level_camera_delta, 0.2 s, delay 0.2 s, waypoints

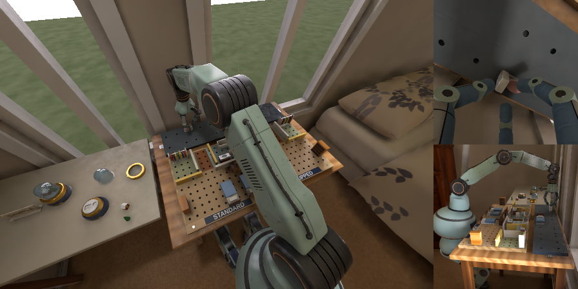R -151 546 562, 1 100 0, -92 1 -39, 34, tips 0 -25 146, 21 13 147, -21 13 146. Base. Camera 604, 0 80 60, 100 0 0

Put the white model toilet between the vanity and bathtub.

R501502501501500501499t500501500i500500500m501499500 B500500500
